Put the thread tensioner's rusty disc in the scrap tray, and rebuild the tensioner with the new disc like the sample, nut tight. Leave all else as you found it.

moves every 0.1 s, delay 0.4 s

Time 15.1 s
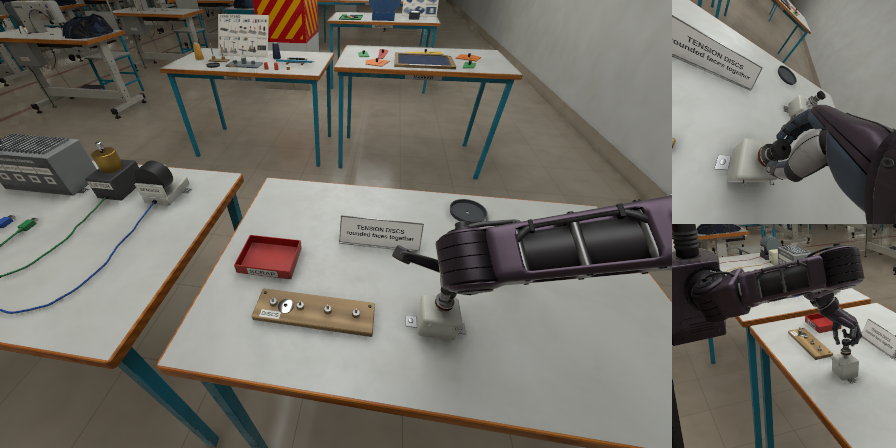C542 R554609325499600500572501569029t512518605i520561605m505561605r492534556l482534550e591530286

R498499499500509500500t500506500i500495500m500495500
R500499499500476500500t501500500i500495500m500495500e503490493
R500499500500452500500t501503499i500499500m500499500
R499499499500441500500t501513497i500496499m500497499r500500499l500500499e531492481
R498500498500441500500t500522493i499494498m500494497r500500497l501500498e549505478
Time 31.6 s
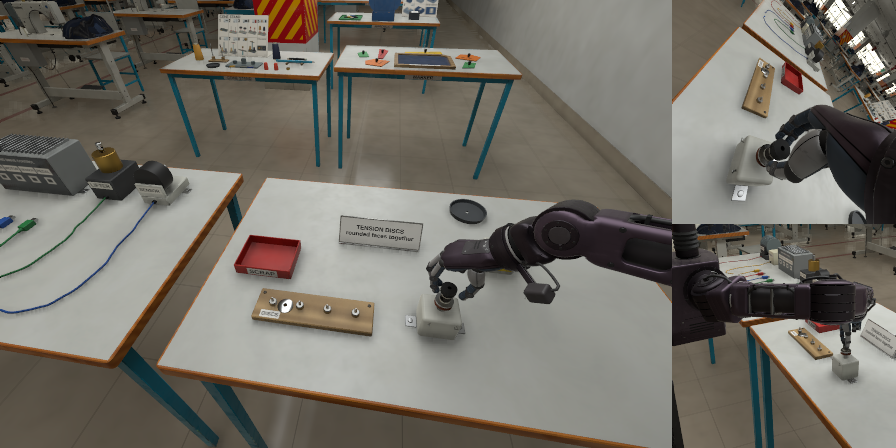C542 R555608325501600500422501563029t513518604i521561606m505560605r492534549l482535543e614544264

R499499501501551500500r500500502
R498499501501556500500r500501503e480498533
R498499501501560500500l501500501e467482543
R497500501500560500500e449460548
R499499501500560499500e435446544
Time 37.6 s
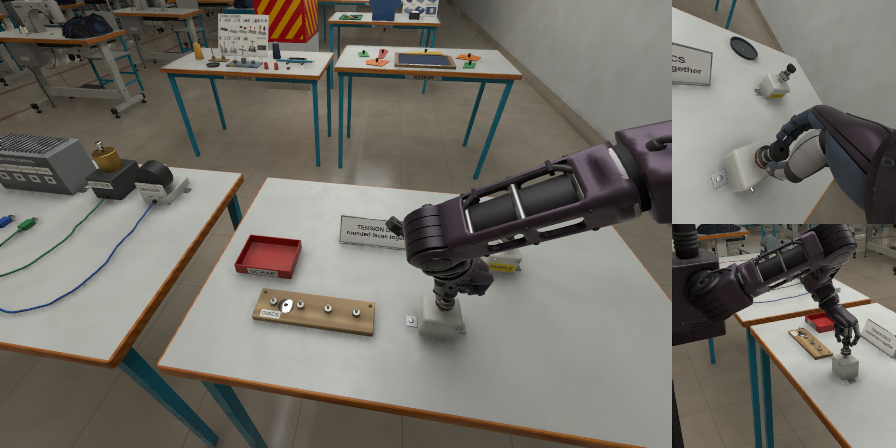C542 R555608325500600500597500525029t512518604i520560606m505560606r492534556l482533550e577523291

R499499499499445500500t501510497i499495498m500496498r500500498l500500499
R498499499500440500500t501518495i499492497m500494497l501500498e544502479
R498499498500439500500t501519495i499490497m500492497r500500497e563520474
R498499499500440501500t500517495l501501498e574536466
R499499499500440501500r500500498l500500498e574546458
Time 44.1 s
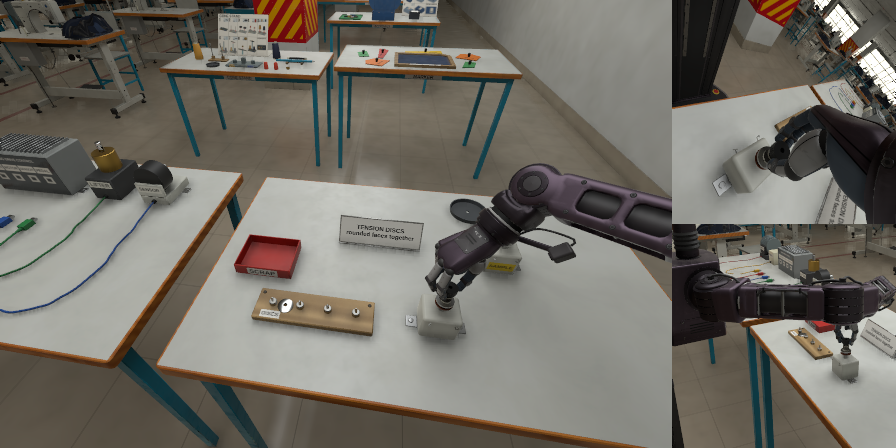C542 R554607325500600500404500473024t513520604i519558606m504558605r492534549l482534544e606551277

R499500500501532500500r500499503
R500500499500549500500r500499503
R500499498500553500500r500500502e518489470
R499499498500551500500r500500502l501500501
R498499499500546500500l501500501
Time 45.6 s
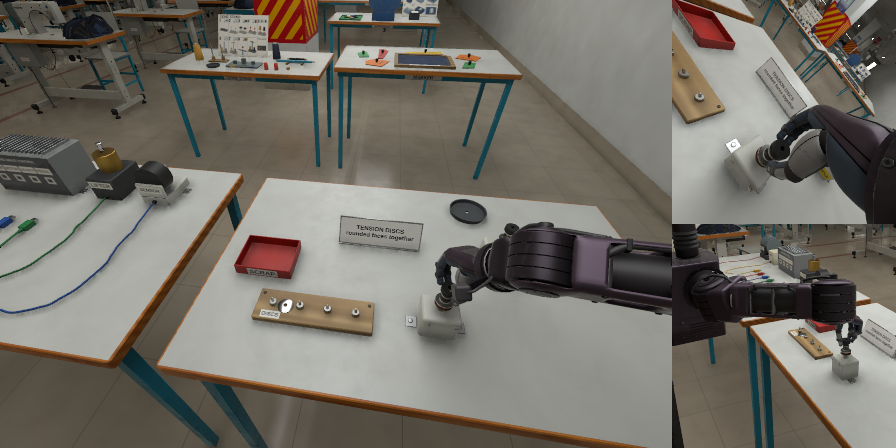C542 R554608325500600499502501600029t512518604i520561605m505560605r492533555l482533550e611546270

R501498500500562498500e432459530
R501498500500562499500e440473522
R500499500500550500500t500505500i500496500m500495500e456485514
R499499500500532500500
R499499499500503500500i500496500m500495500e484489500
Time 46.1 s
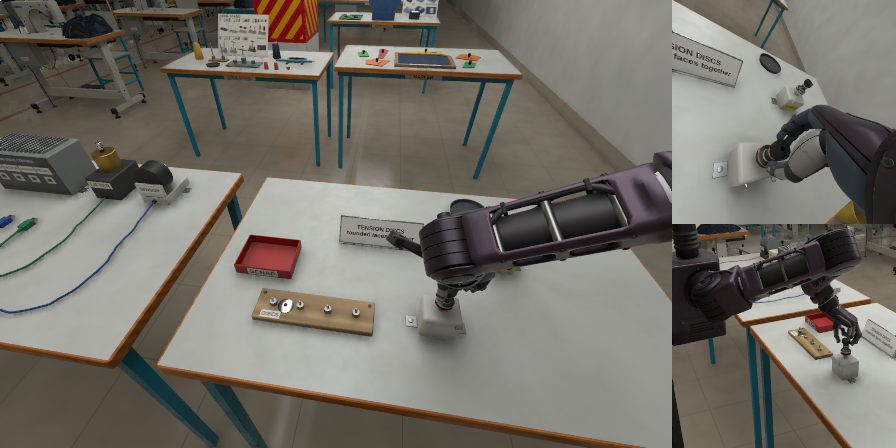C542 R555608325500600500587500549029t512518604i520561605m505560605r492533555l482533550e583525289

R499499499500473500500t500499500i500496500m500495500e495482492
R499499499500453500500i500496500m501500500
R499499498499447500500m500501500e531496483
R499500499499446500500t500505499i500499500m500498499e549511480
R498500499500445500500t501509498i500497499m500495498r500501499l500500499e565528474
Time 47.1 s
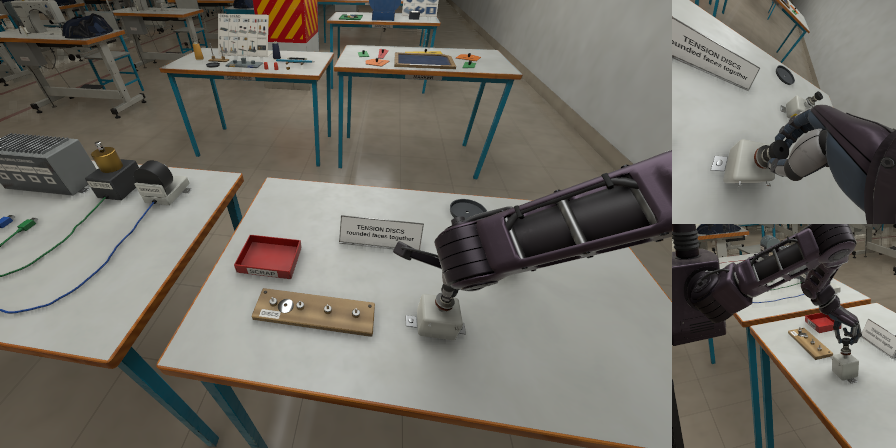C542 R554608325500600499543501590020t513523604i520556605m505555605r492534554l482533549e595525280

R498500499500454500500r500500498l500500498
R498500499500458500500
R498500499500461500500r500500498l500501498e503504496
R499499499500462501500e503516500
R499499499499462501500
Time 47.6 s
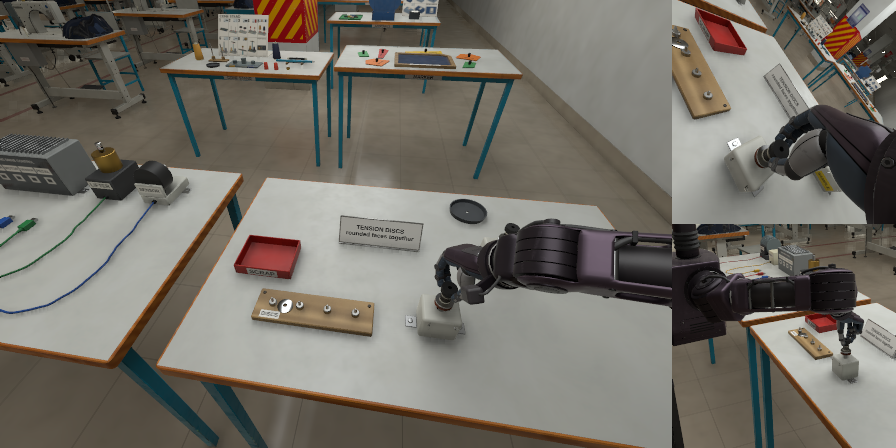C542 R554608325501600500457500590019t513523604i520556605m505555605r492533551l482533546e613541264

R499499499499457500500i499494498r500501499l500501499
R498499498500452500500
R498498498500447500500
R498498498500447500500m500493497r499501499l500501499e480510531
R498498498500461501500
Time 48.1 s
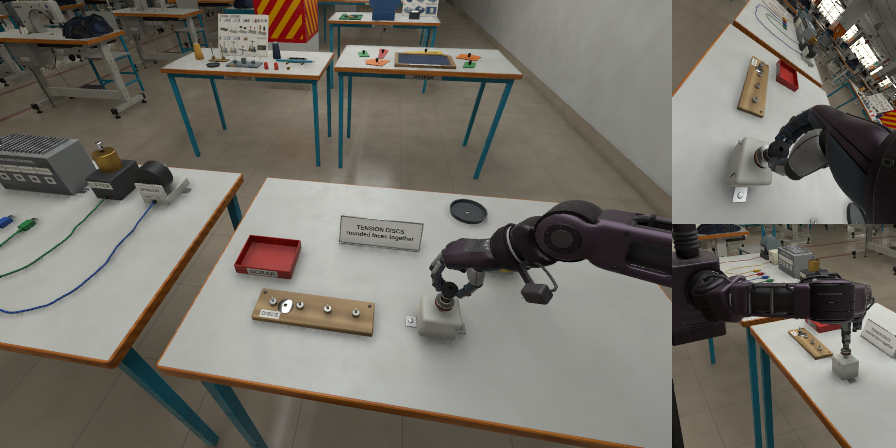C542 R555608325500600500410501544019t513523604i520556605m505555606r492533549l482534544e614547266

R499499498500480501500
hold
Rm500494498r500501499
hold
R499497499500503499500i500496499r500501499
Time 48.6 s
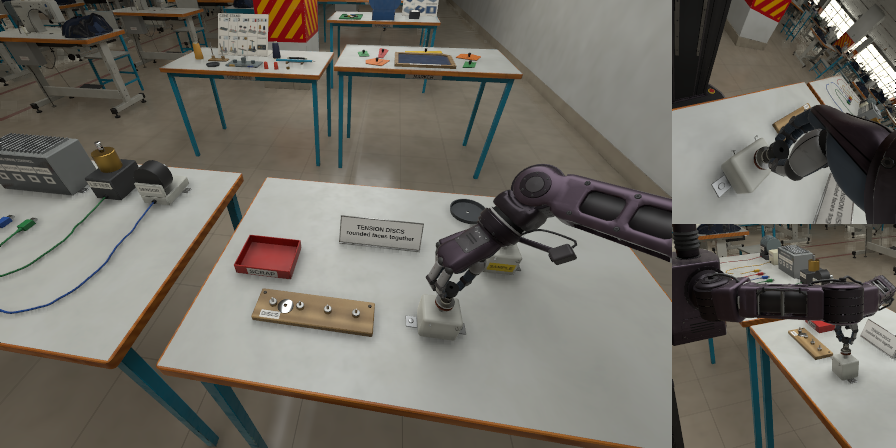C542 R554607325499600500403499474019t512522604i520555605m505554605r491535548l482535543e607551277

R499489499500510499500t501510498m500495498
R499481499501517499500t501509498e508487488
R497478499501520500500t501508498
R494481499500520500500t501506499i499498500m500497499
R489487500500521500500r500500501l500499501
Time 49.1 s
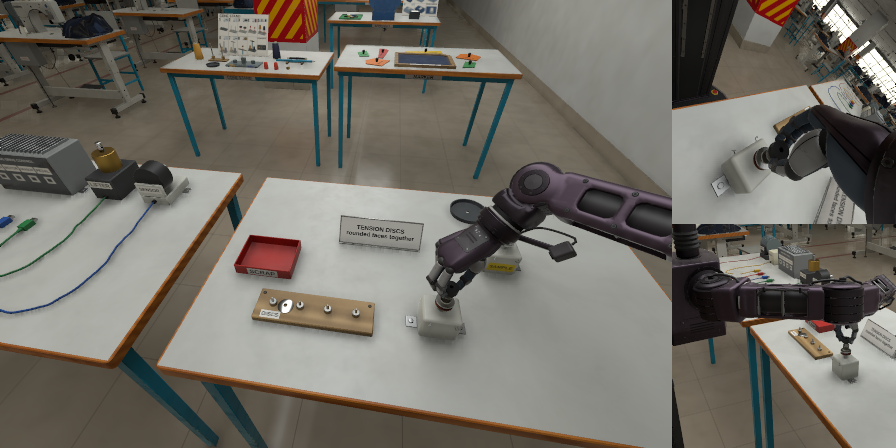C542 R554606325500600499402499478019t512522604i520555605m505554605r491536547l482535543e607551276

R485493501500521500500t500506499
R482497501500520500500r500500502
R480499501500520500500
R479500501500520500500e496487502
R479500501500521500500e494483503
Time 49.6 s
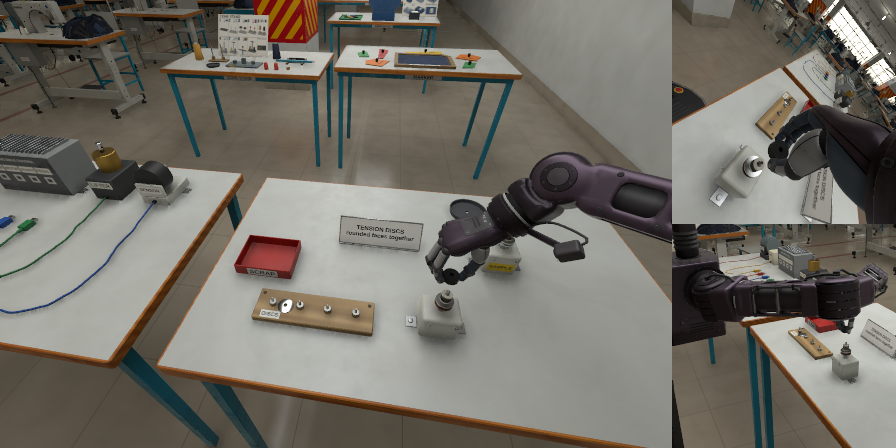C542 R551598325500600500401500514020t513522605i520556605m505554605r492536548l482535543e610545271

R480500501500521500500
R480502501500521500500
R481504501500521500500t500507498i500497499m500496499
R481505501500521501500r500500499e490493510
R482506501500521500500t500508498i499496499e491500512
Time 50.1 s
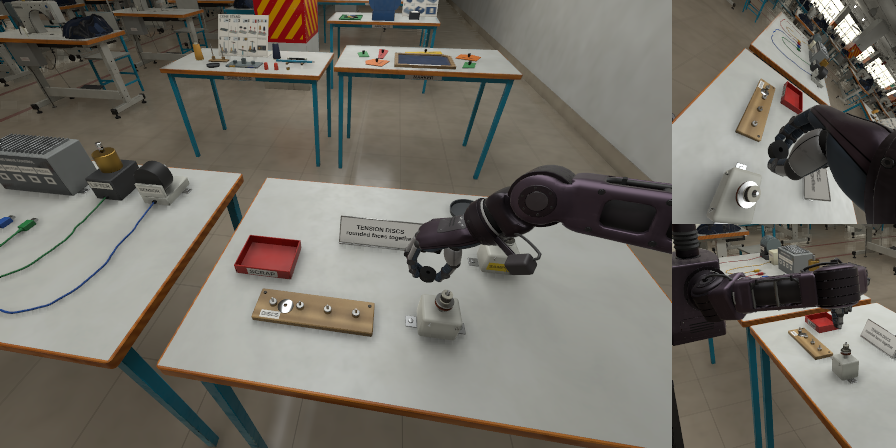C542 R541598326500600500412500548020t513522605i520556605m505554605r492536549l482534544e608539272

R483507501500521500500e489502514
R483508501500521500500m500495498
R484509501500521500500t500508498l500501499
R484510501501521500500r500500499
R484510501501521500500
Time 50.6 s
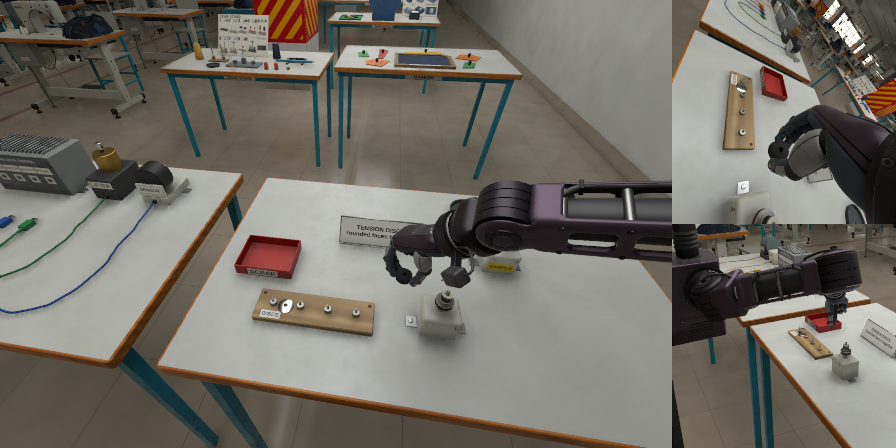C542 R533601327500600500432501573020t513522604i520556605m505554605r492536548l481534544e604535276

R484510501500521500500
R484511501500521500500
R485511501500521500500e475507520
R485511501501521500500e473501519
R486512500500520500500e471501518
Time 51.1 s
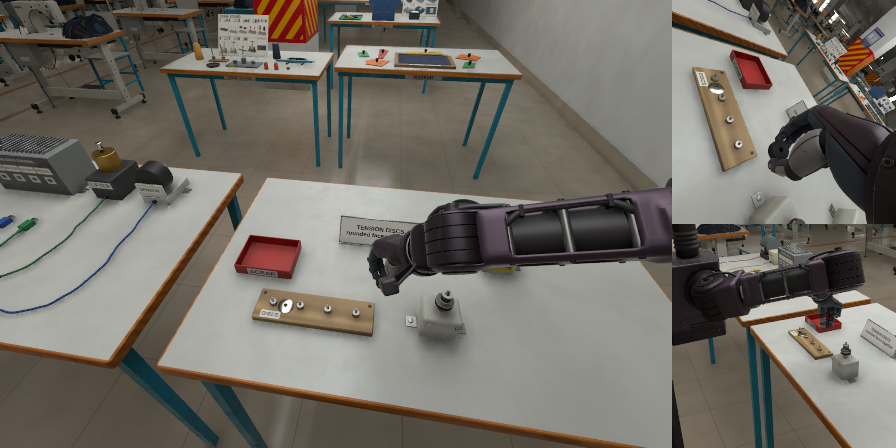C542 R525606328500600500465500594020t513522604i520556605m505554605r492536547l481535543e594539287

R487514500500519500500e469501517
R489517500500514500500e472499514
R492520500500509500500e475502511
R495522499500504500500e484508508
R497521499
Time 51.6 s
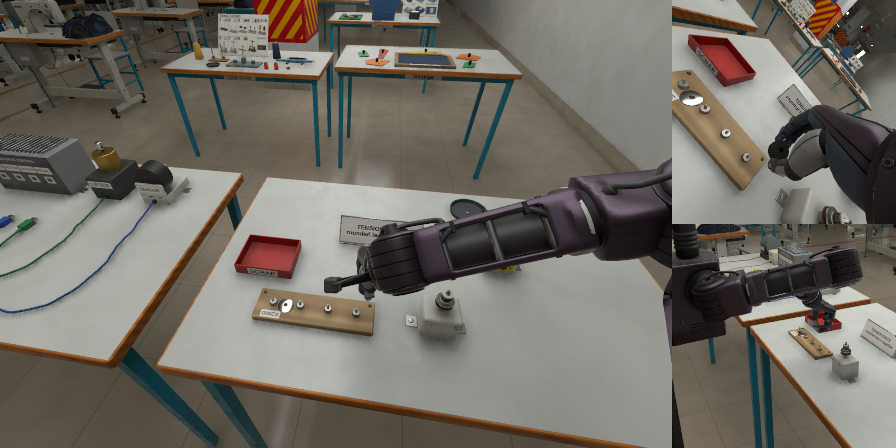C542 R518612328500600500500500600020t513522604i520556605m505554605r492536547l481535543e580541296

R499512499
hold
hold
hold
hold
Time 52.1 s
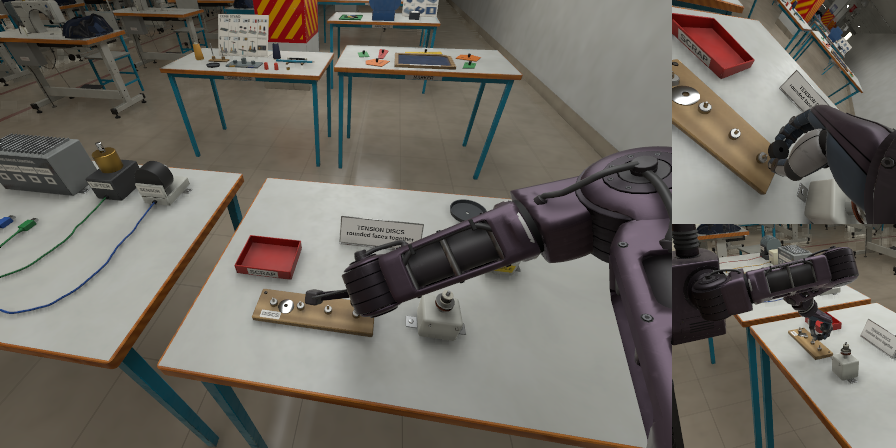C542 R516622328500600500508500600020t513522604i520556605m505554605r492536547l481535543e573545300

R499501500
R499502501
R499504500
R499504500
R499505499
R499506499
R499506499
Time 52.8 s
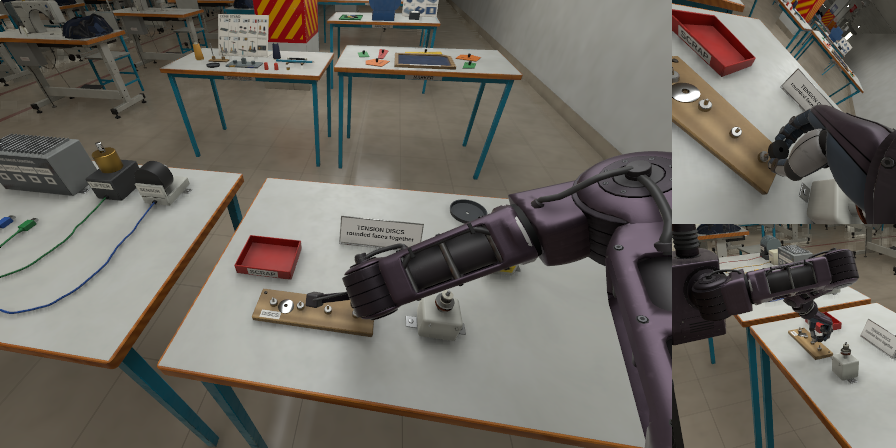C542 R516623329500600500508500600020t513522604i520556605m505554605r492536547l481535543e573545300

R498505499
R498505499
R499505499
R499506500
R499505500
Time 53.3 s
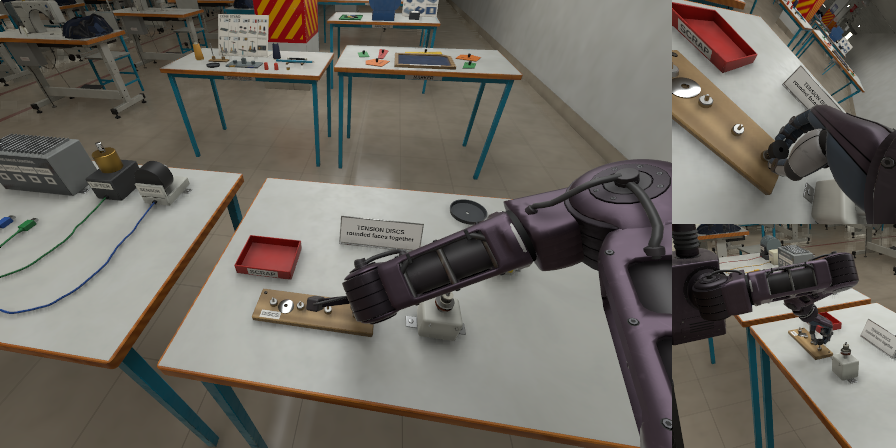C542 R516626329500600500508500600020t513522604i520556605m505554605r492536547l481535543e573548301

R499504499
hold
hold
hold
Rt499505499i500498500m500497499
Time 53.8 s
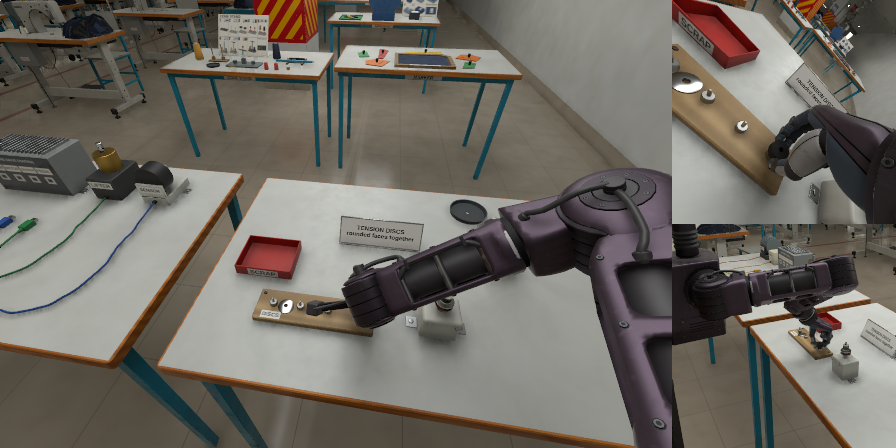C542 R516629329500600500508500600020t513522604i520556605m505554605r492536547l481535543e573550301

Rt500501500i500499500m500499500
Rt500498500i500502500m500502500
Rt500496500i500504500m500504500
Rt500495500i500506500m500508500r500500501l500500501
Rl501498502
Rt500498500m500504500r500498505l501497503
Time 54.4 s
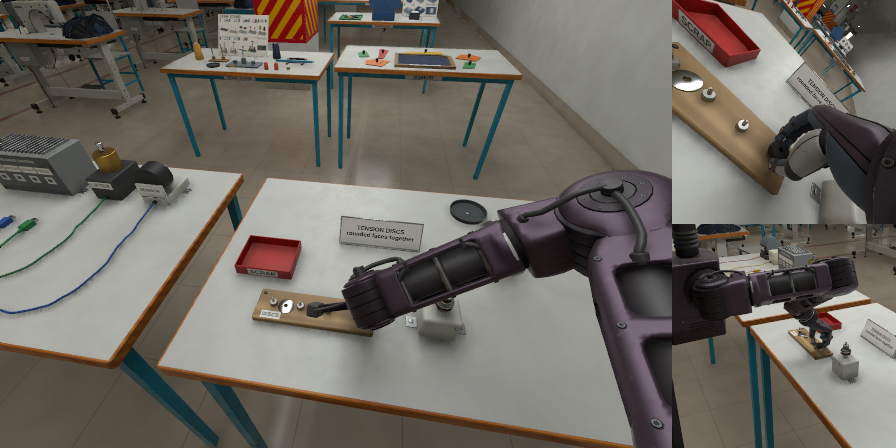C542 R516629329500600500508500600021t512521604i520556606m505554606r492536547l481535543e573550301

Rr500499503l500499503
R499496500l500500502
R499485500r500500502l500500502e501486498
R499473499e502478496
R500467499e504475494
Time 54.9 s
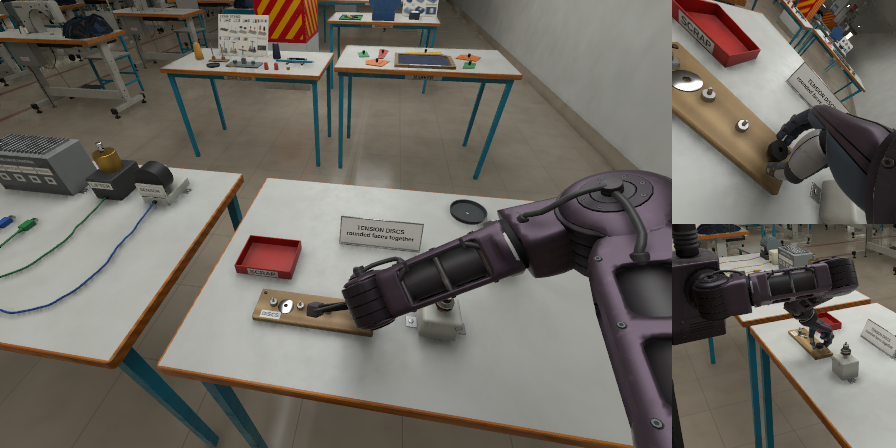C542 R516629329500600500508500600033t512517604i520562606m505562606r492535549l482533545e573550301

R504467498t500502500i500498500m500499500r500500503l501500503e508477492
R513468498t501507499i500496499m500496499r500500502l501500501e517476487
R523467497t500501500i500499500m500499500r500500502l501500502
R535467496t500500501i500499500m500499500l500500501
R543469495t500498500
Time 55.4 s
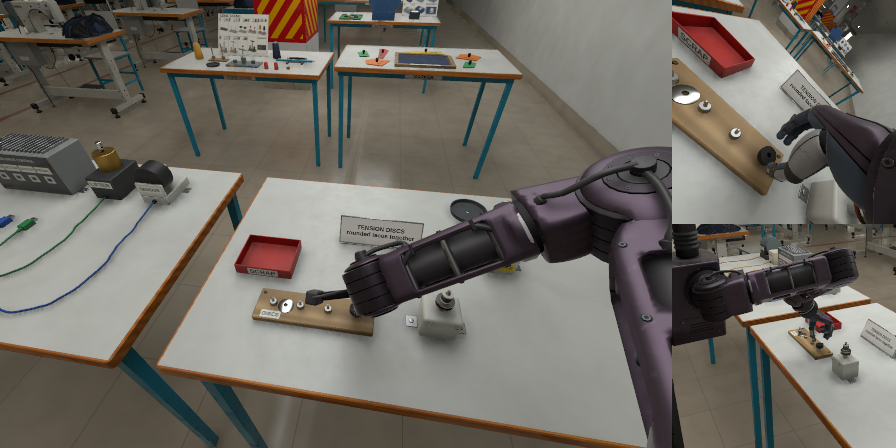C542 R516618329500600500508500600033t512516604i520562606m505562606r492534553l482533548e575540299

R549474494e545486461
R551482494e545493458
R551491494e541503459
R545501495e537516464
R531511497e526523477
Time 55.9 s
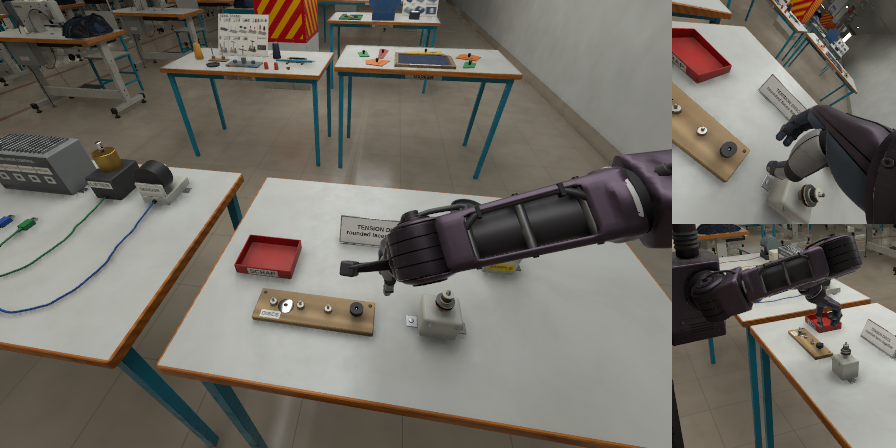C542 R530603328500600500508500600029t513518605i520560605m506560605r492534555l482533550e589532289

R515520498
R504524500
R500524500
R499522500e502518504
R499518499e502518503
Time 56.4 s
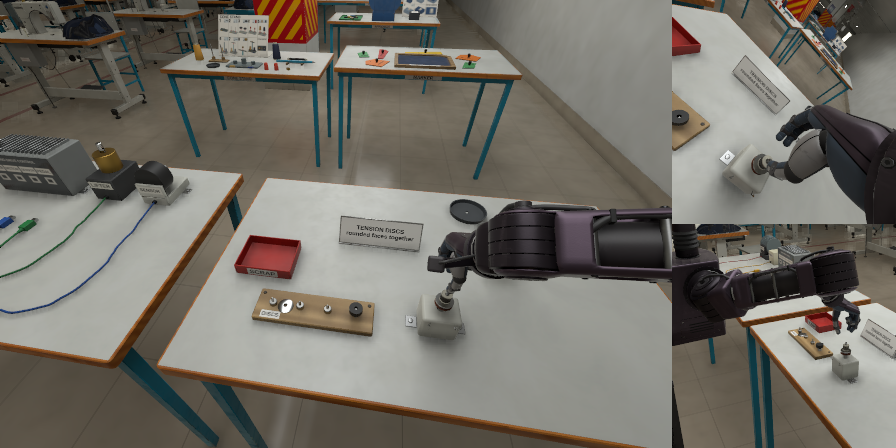C542 R553602325499600500508500600028t513518604i520560605m505560605r492534555l482533550e609537270

R499510499e503512500
hold
hold
Rt500504501i500495500m500495500
hold
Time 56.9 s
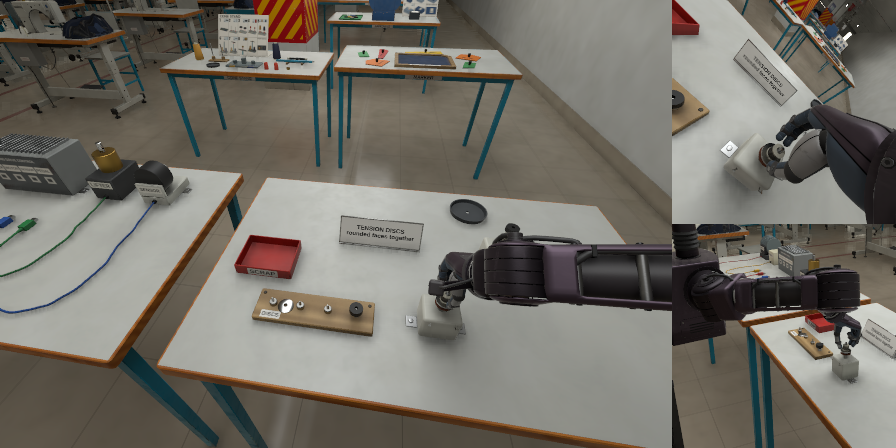C542 R554613325500600500508500600028t513518604i520560605m505560605r492534555l482533550e609545272

Rt500504500i500495500m500495500
Rt500505500i500495500m500495500
Rt500505500i500495500m500495500
Ri500495500m500495500
Rt500501500i500499500m500494500
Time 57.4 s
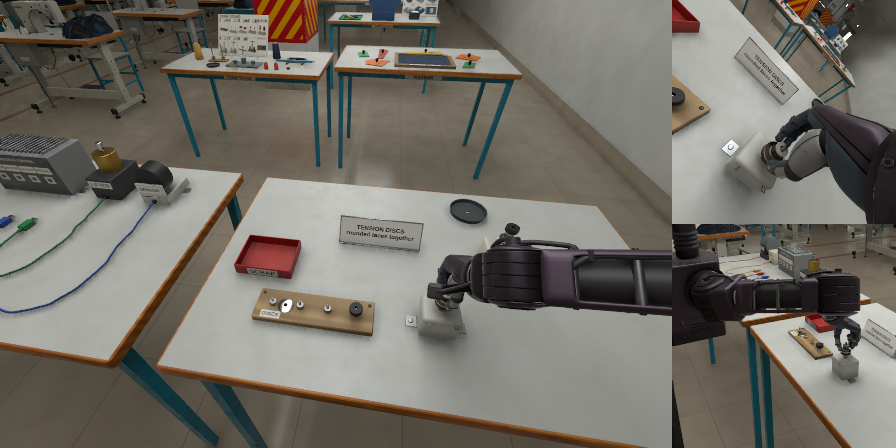C542 R554613325500600500508500600021t513521605i520555605m505556605r492534555l482533550e609545272

Rt500505499i499497499m500498499
Rt501509497i499496498m500497498r500500498l500500498
Rt500508498m499498498l501500498
Rr500500497
Rt500506498l501500498
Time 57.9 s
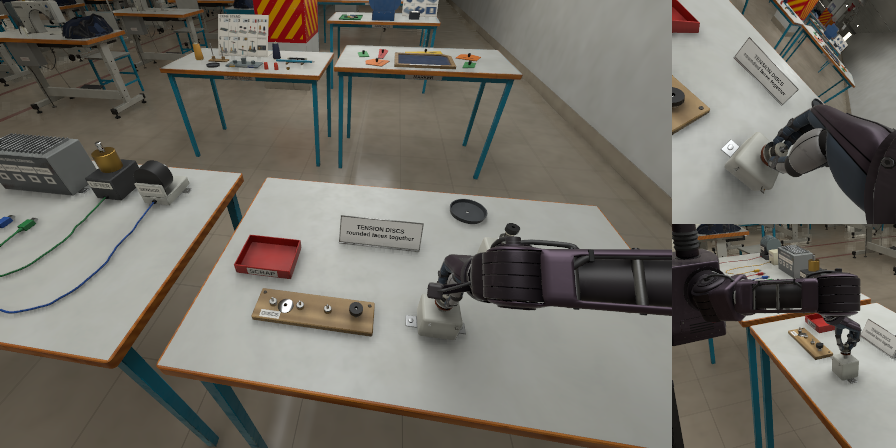C542 R554613325500600500508500600014t513524605i520552606m506551606r492534555l482533550e609545272

Rr500500498
Rr500500498l500500498
hold
Rt501507498r500500498l500501498
R499491499r500501498
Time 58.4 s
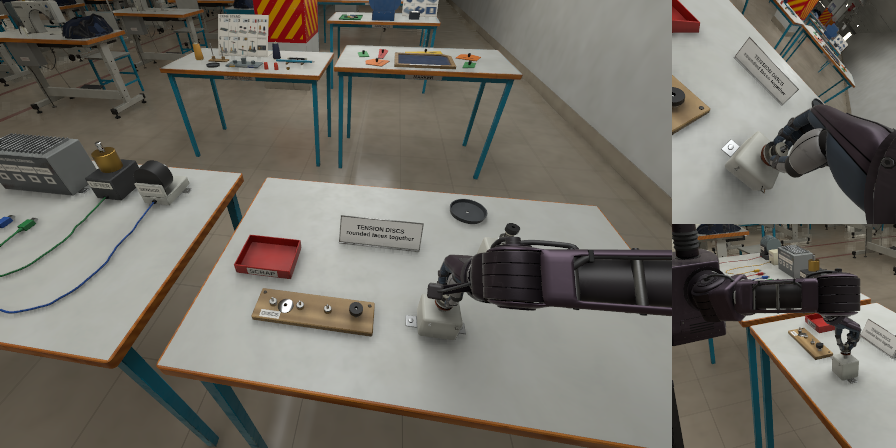C542 R554613325500600500508500600012t512526604i520551605m505551605r492534552l483533547e609545272

R499480499m500497498
R499471499l500501499
R498469500i499495499r499501499
R489473501
R476480503t501508498r500501499e485483515
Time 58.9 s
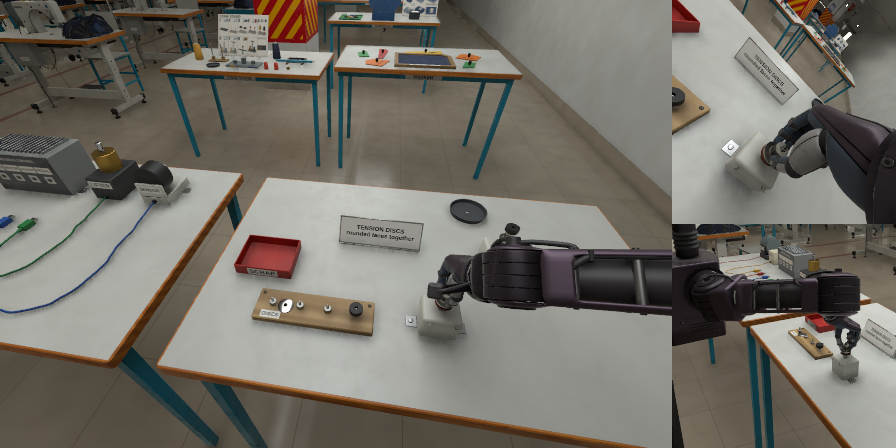C542 R554610325500600500508500600012t513526604i520552605m505551605r492535549l482534545e610543271

R461490505l500500499e473483529
R448497507e461487540
R441505507r500500499e450486543
R441509507e445488540
R442512506e440489535
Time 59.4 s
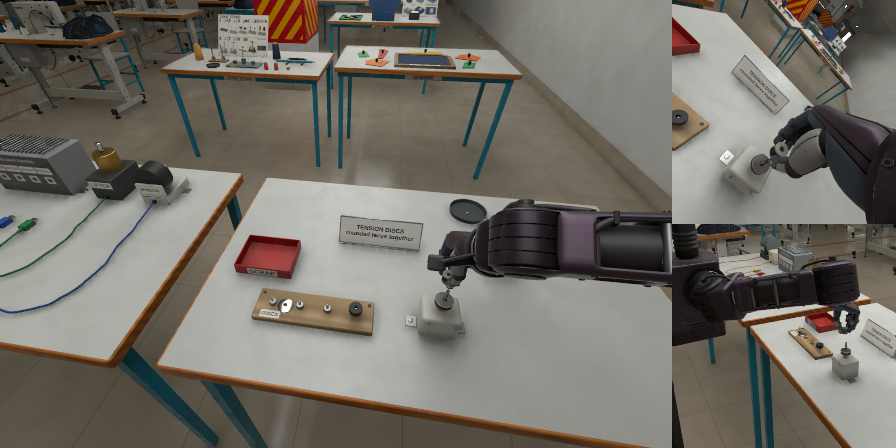C542 R548598326500600500508500600012t513526604i520551605m505551605r491536548l482535544e604536276

R442513506e439495531
R443514506e442502526
R443515506e444510522
R442515506e445514518
R442515506e445517514
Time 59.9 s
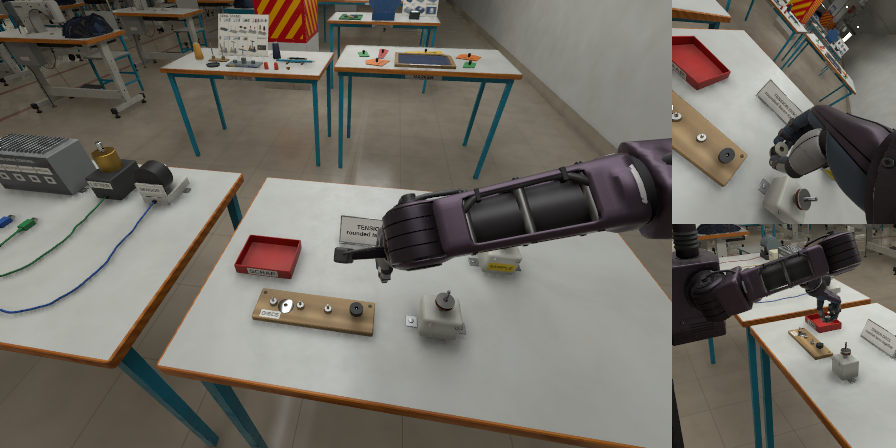C542 R520602329500600500508500600012t513526604i520551606m505551605r492536547l482535543e576530295

R443514506e448522510
R445514506e455533508
R455517505e467540506
R470521503e477539504
R485523502e490535502
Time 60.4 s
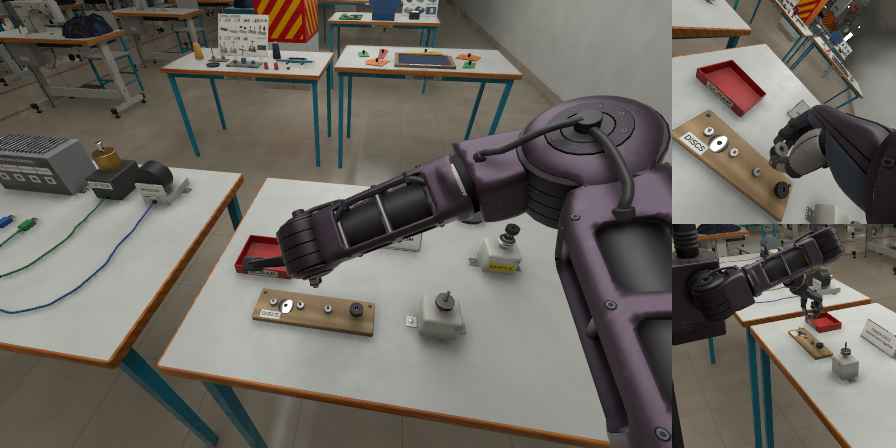C542 R494609332500600499508501600012t513526604i520551606m505551605r492536547l482535543e553535303

R494524500e497533502
R499518499
hold
hold
hold
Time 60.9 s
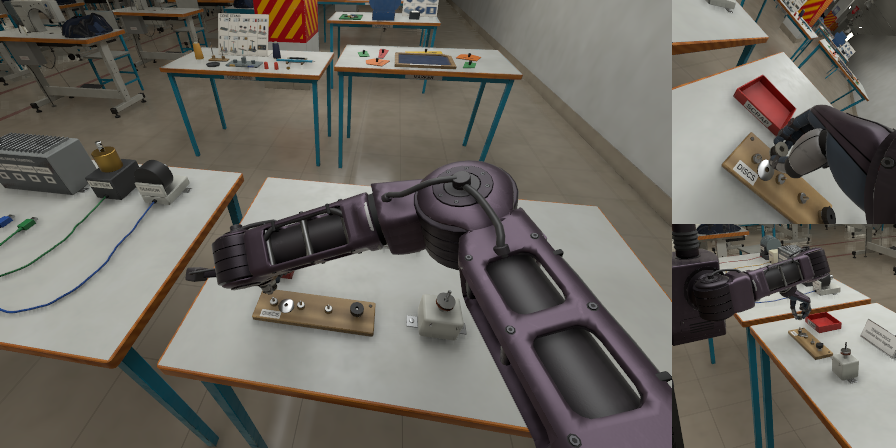C542 R475618335500600499508500600012t513526604i520551606m505551605r492536547l482535543e538554305

Rt500508498i499494498m501497500
hold
R500500500
hold
hold
